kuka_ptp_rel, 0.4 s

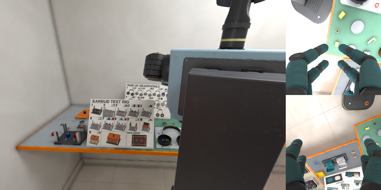R joints 109 94 -90 129 -79 105 127, 332 -362 379, 0 0 -100, 0 100 0, 112, tips 19 -66 131, 19 66 131, -19 66 131, -19 -66 131. L joints 69 5 -89 102 -111 92 130, 326 -77 200, 1 -1 -100, 83 55 0, 18, tips 19 17 131, 19 -17 131, -19 -17 131, -19 17 131. Torso joints 847. Base. Camera -428 62 590, 85 39 -35, 42 -91 0

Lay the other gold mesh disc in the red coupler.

R: PTP_REL {A1 -0.01, A2 0.08, A3 -0.01, A4 -0.02, A5 -0.02, A6 -0.01, A7 -0.10}
L: PTP_REL {A1 -2.10, A2 -1.72, A3 -9.67, A4 -7.42, A5 -2.55, A6 -10.26, A7 -36.32}
L: GRIP(18.4)
